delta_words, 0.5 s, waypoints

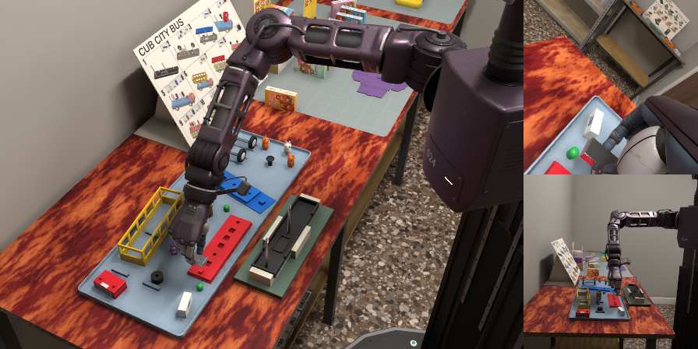R -126 904 790, 0 100 0, -41 0 -91, 7, tips 13 26 104, 13 53 105, 6 38 53, -8 34 48, -18 34 43. Base. Camera 987, 0 66 75, 100 0 0

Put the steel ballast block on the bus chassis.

R right 69 up 23 away 30 ccw 35 close 7t501514495i502486495m500500500r500501499l500501499 B500500500
